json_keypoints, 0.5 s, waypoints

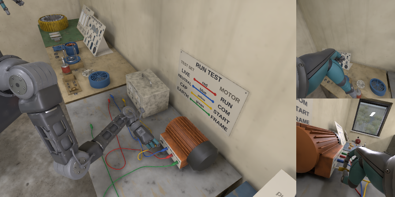R 239 -596 40, 0 -53 -85, -71 -60 37, 2, tips 17 32 108, 23 54 110, 7 45 63, -10 43 55. L 573 318 561, 20 -47 -86, -98 -2 -22, 96, tips 15 12 123, 21 -106 124, 4 -106 125, -13 -107 122. Base. Camera -310 -702 840, 73 20 -65, 26 -96 0
{"right": {"points": [238.4, -532.0, 142.1, 246.5, -589.0, 36.3, 230.8, -602.2, 44.5], "thumb": [17.2, 32.2, 108.1], "index": [23.3, 53.6, 110.4], "middle": [6.8, 45.1, 62.7], "ring": [-10.5, 43.2, 55.2]}, "left": {"points": [549.2, 374.4, 663.6, 516.7, 316.8, 547.9, 629.8, 318.7, 573.2], "thumb": [15.0, 12.0, 123.1], "index": [21.1, -105.6, 124.2], "middle": [4.0, -106.2, 125.3], "ring": [-12.6, -106.9, 121.5]}, "base": [0.0, 0.0, 0.000]}

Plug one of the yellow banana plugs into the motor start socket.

{"right": {"points": [240.2, -533.6, 142.8, 248.0, -591.3, 37.5, 233.8, -603.3, 44.9], "thumb": [19.9, 38.1, 103.1], "index": [20.5, 43.6, 103.1], "ring": [-10.5, 43.3, 55.1]}, "left": {"points": [549.4, 374.2, 663.6, 516.9, 316.6, 547.9, 630.1, 318.5, 573.3]}, "base": [0.1, -0.1, 0.000]}
